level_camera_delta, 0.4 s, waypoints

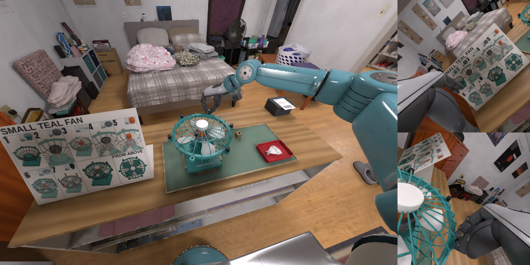R 47 352 482, -9 100 4, -88 -10 47, 3, tips 15 37 124, 24 54 125, 6 57 125. L -467 233 26, 0 100 0, 25 0 -97, 96, tips 15 12 123, 21 -106 124, 4 -106 125. Base. Head -14 46. Camera 550, 0 72 70, 100 0 0

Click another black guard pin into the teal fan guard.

R500506500499500499497t501515495i498494498m500493496 L500500500 B500499500
